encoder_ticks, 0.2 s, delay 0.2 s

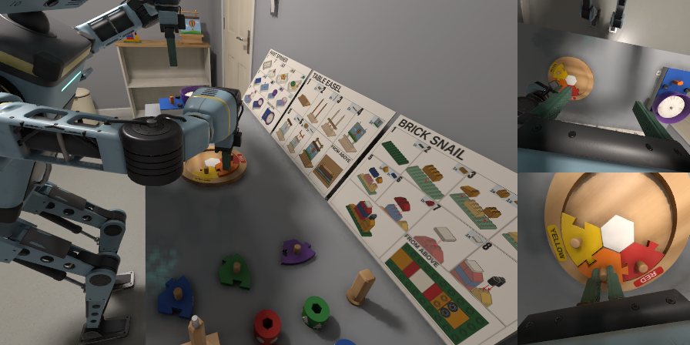R joints 115 26 -89 88 85 -89 83, 557 -116 38, 0 -1 -100, 37 93 0, 13. L joints 144 25 -77 99 116 -108 81, 431 86 314, 0 0 -100, 0 100 0, 110. Torso joints 354. Base. Camera 435 -776 488, 27 77 -58, 96 -29 7
3359,2344,1038,3044,3014,1037,2998,13,3688,2334,1170,3180,3366,823,2970,110,354,0,0,2048

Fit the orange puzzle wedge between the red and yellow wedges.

3349,2344,1035,3042,3005,1046,2996,0,3688,2333,1170,3179,3366,823,2969,110,354,0,0,2048
